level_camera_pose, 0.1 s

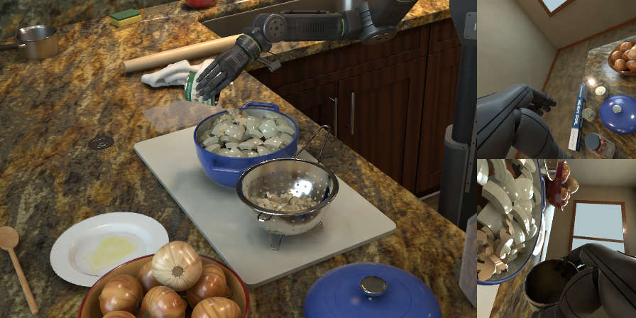R -105 706 1476, -77 63 4, -16 -14 -98, 60, tips 15 5 105, 18 78 106, 3 77 105, -11 76 102, -23 73 92. L 364 290 1098, 0 100 0, 30 0 95, 81, tips 13 10 103, 18 -89 104, 3 -90 105, -11 -90 102, -24 -88 86. Camera 890, -3 52 85, 100 5 0
R474677619423563504484486402060t500500500i500500500m500500500r500500500l500500500 L591573525500600500530500595081t500500500i500500500m500500500r500500500l500500500

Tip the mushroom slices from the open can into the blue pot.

R474678618421562498492486401045t500533494i500484500m500488499r500496500 L591573524500600500530500595081
